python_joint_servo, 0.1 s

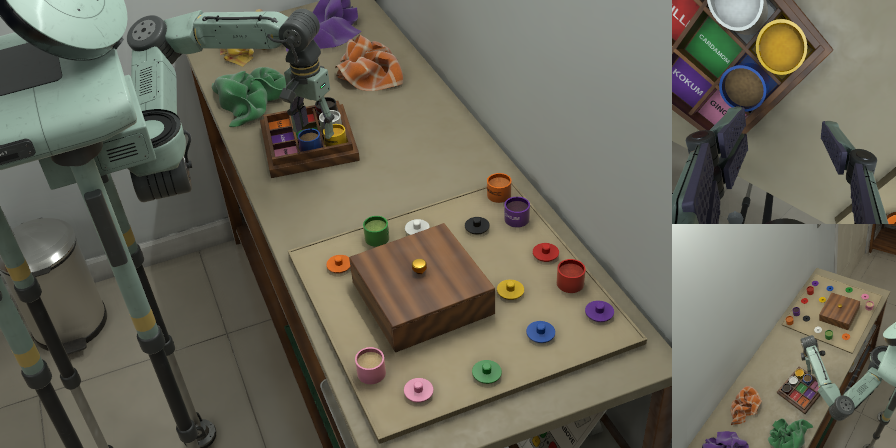R joints -84 104 72 122 -111 -97 -78, 585 128 125, 0 0 -100, 59 -81 0, 68. Torso joints 618. Base. Camera 220 -1525 1290, 17 74 -65, 94 -32 -12
arm.servo_j([-1.458, 1.822, 1.263, 2.129, -1.946, -1.692, -1.364])
arm.gripper.move(0.068)
torso.move(0.618)
base.move(0.000, 0.000, 0.000)

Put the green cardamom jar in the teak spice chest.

arm.servo_j([-1.345, 1.860, 1.262, 2.151, -1.983, -1.661, -1.501])
